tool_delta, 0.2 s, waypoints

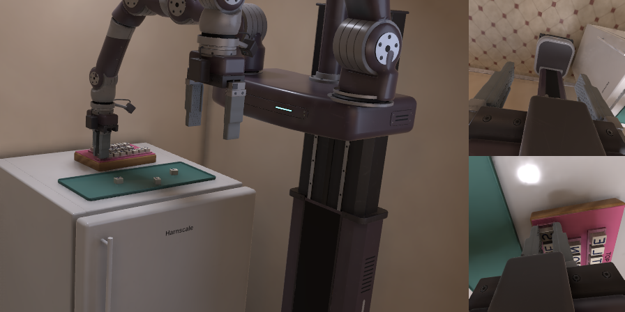R -351 504 1811, -1 100 1, -71 -1 71, 20. L -20 234 1072, 0 100 0, -65 0 76, 94. Base. Camera 554, 2 26 97, 100 -8 0

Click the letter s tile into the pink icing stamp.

R500500507500500500480 L500500500 B500500500
